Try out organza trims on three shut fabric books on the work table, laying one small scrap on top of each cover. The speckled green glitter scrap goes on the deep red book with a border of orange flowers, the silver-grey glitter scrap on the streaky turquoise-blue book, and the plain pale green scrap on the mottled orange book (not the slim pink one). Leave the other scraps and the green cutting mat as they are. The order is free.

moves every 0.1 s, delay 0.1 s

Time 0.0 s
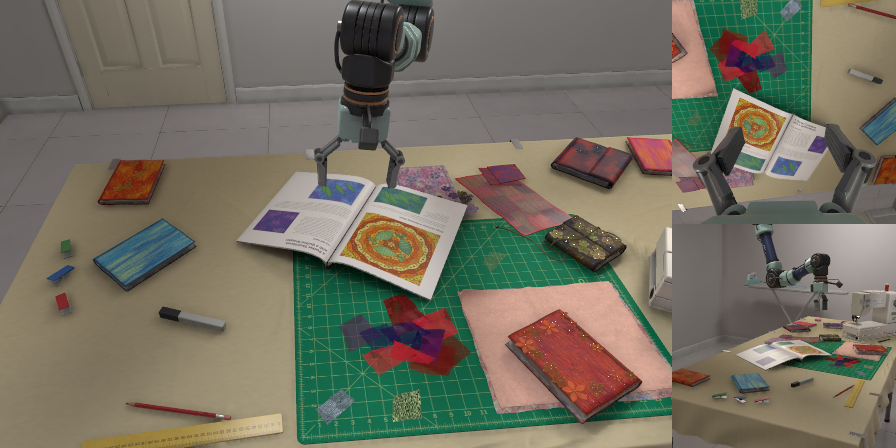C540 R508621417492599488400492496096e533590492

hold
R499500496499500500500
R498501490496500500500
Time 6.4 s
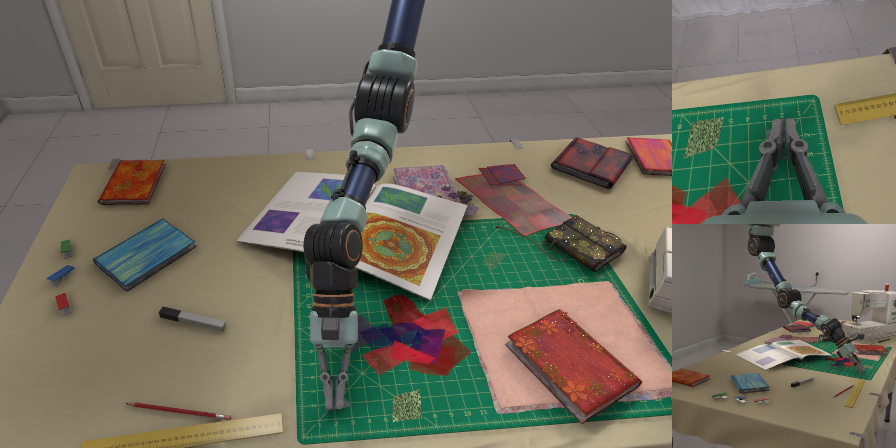C540 R498679360499573432400500502001e523614469

R477465520500506500500
R469469527500507500500
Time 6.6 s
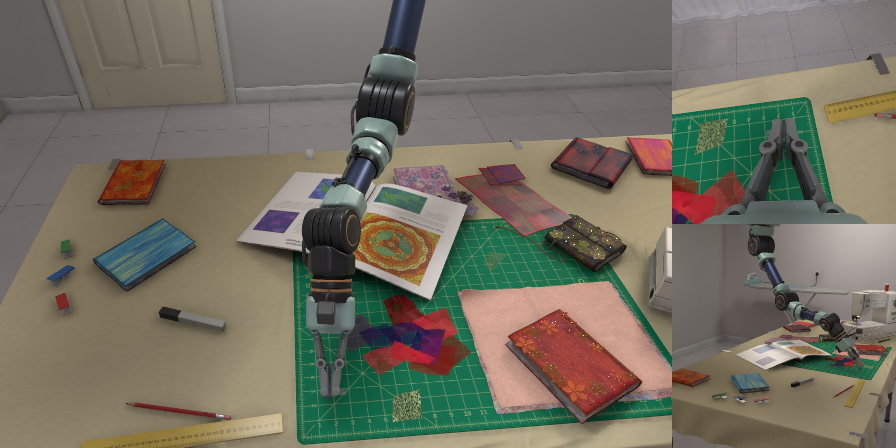C540 R495672362497573432400500504001e524618473

R464477532500508500500
R461483533500509500500
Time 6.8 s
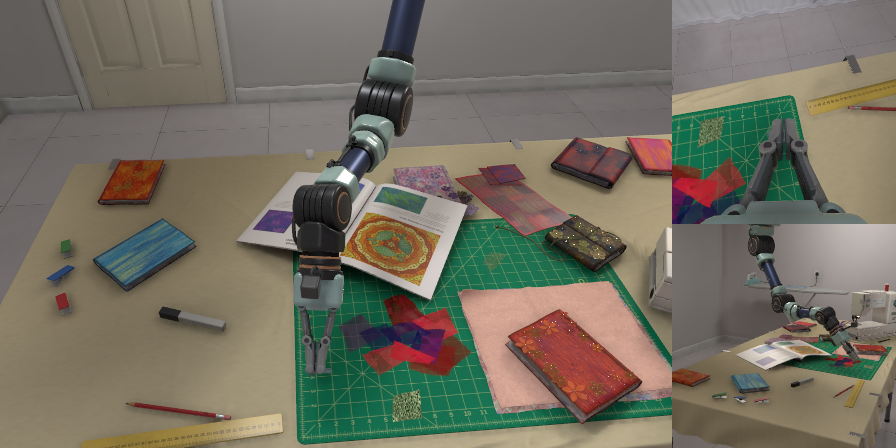C540 R489665368493573432400500509001e523621478

R460491534501509500500
R459496536501509500500
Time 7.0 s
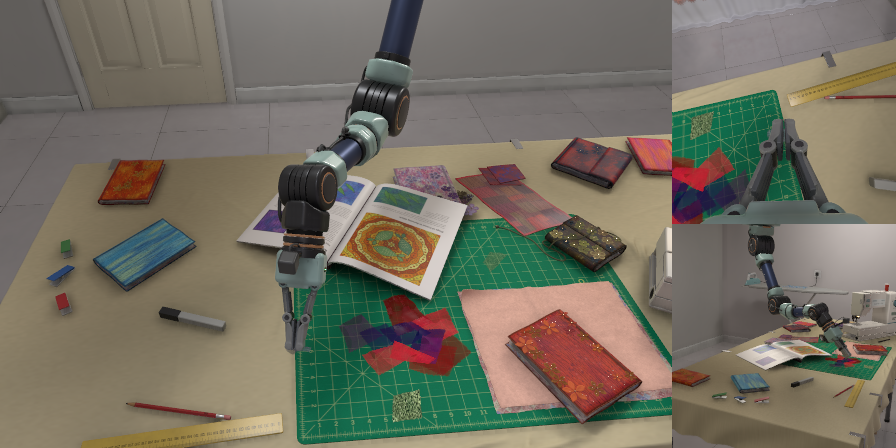C540 R482661375489573432401500516001e522623483

R458499537501510500500
R459500536501510500500
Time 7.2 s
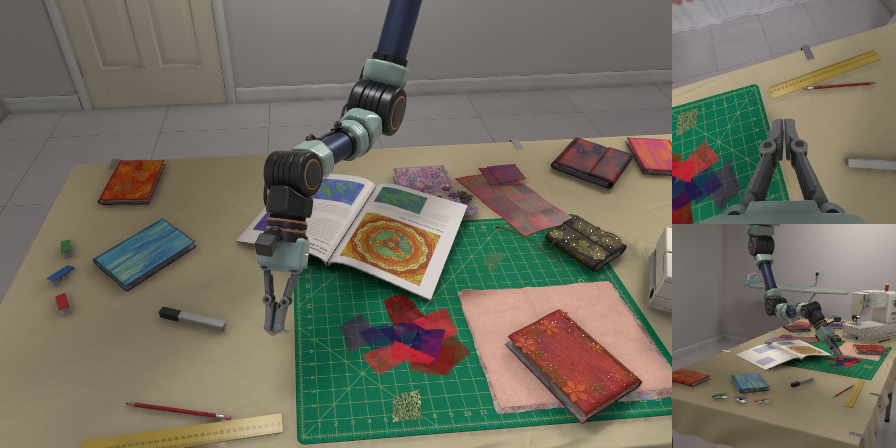C540 R475660381486573433402500520001e521625487

R458500536501510500500
R458500536501510500500
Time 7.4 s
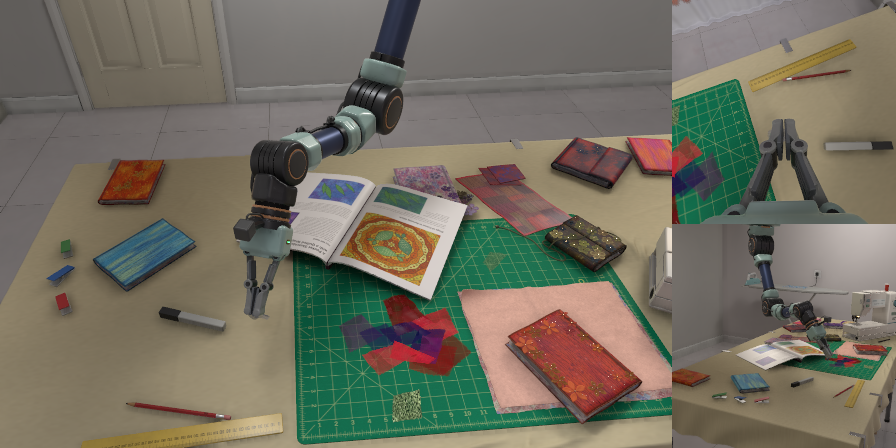C540 R465660391481574435404500529001e519627491

R459501536501510500500
R459501536500510501500
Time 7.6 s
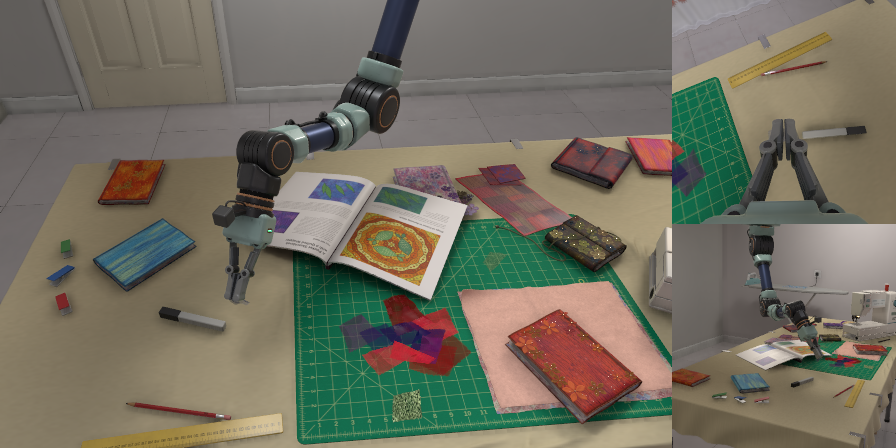C540 R456659399477574437406501535001e517627494

R459500536500510501500
R458500536500510500500
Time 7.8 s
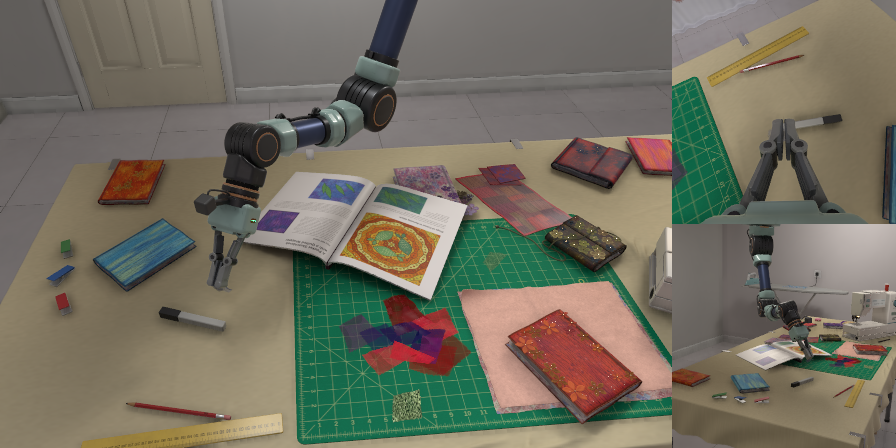C540 R450660404473574439408500540001e516628497

R459500536500510500500
R459500536500510501500
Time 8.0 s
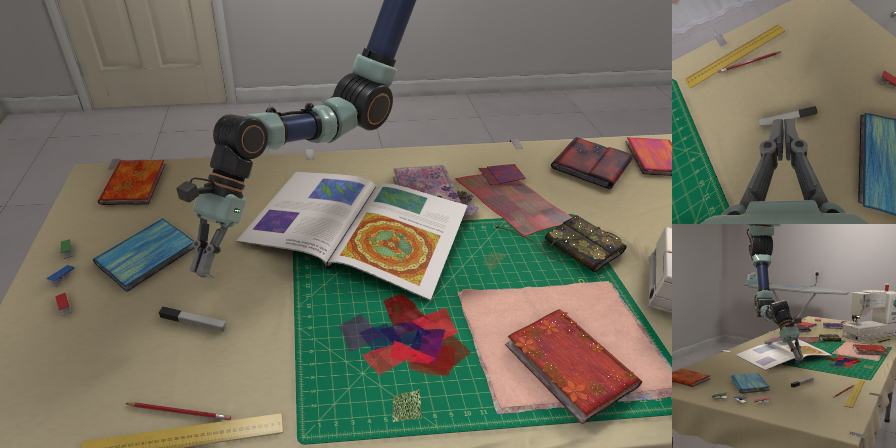C540 R439660414468574441412500548001e514628499

R460501536501510501500
R460501535501509500500
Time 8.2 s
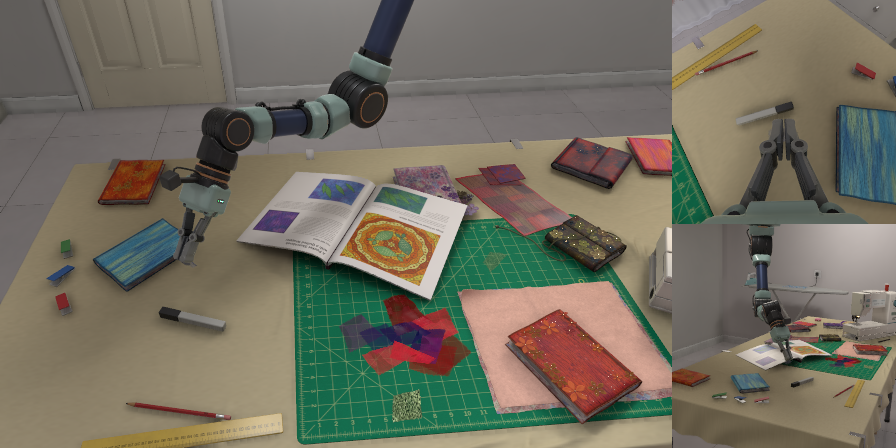C540 R430660422464574443416500554001e512628501

R460503535500509500500
R460506535500510501500
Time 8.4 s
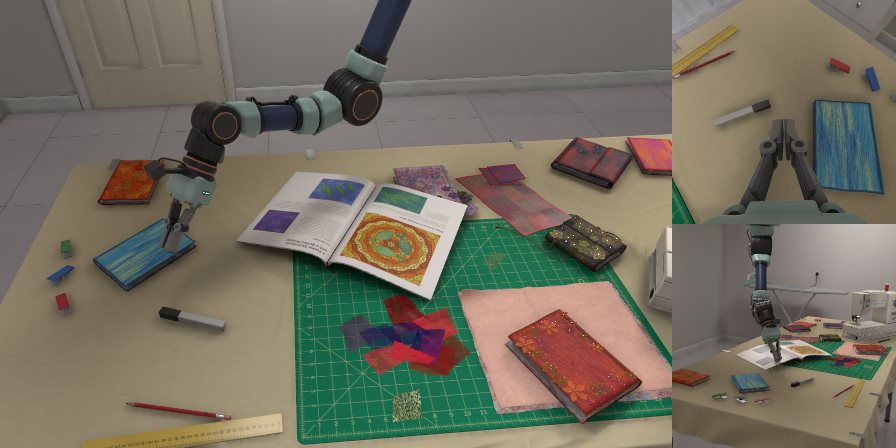C540 R422660430460574446420500560001e508627503

R463509533500509501500
R467512530500508501500
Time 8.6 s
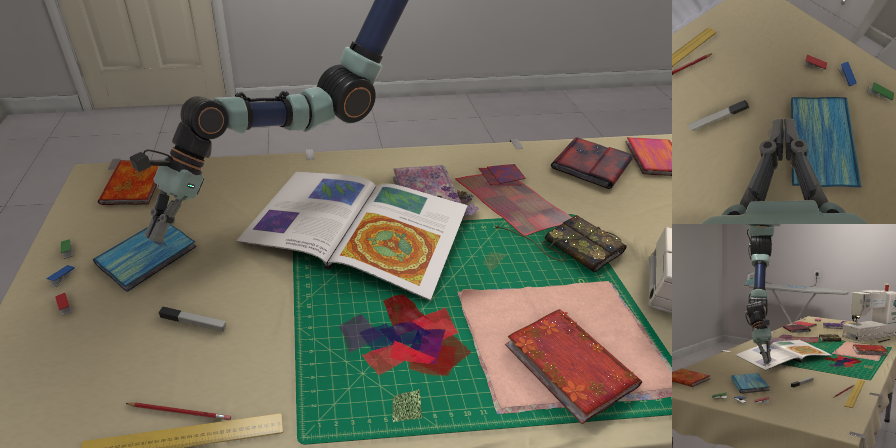C540 R413661437456574448424500565001e505626504

R476514522500507501500
R486514513
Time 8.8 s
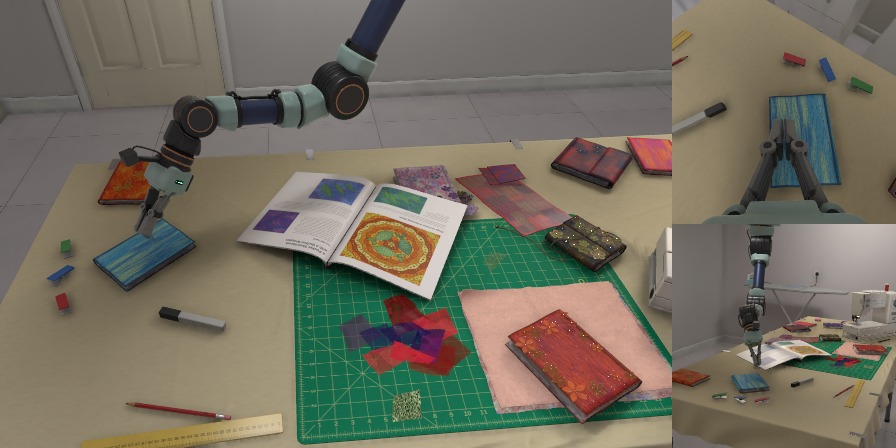C540 R408663442454574450427500568001e502625506

R495509505500502500500
hold
